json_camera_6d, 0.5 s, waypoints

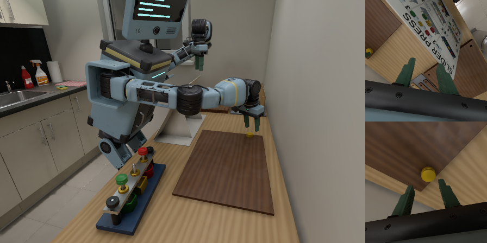R 343 27 968, 21 86 47, -54 -29 79, 48. L 92 -298 1090, 3 92 39, -34 -36 87, 43. Base. Camera 478, -3 -92 -39
{"right": {"position": [0.343, 0.027, 0.968], "rotation": [-0.814, 0.419, -0.402, -0.541, -0.295, 0.788], "gripper": 0.048}, "left": {"position": [0.092, -0.298, 1.090], "rotation": [-0.940, 0.160, -0.301, -0.339, -0.360, 0.869], "gripper": 0.043}, "base": [0.000, 0.000, 0.000]}

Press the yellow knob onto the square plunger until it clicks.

{"right": {"position": [0.339, 0.037, 0.979], "rotation": [-0.807, 0.428, -0.407, -0.550, -0.295, 0.781], "gripper": 0.048}, "left": {"position": [0.092, -0.298, 1.090], "rotation": [-0.940, 0.160, -0.302, -0.341, -0.359, 0.869], "gripper": 0.043}, "base": [0.000, 0.000, 0.000]}
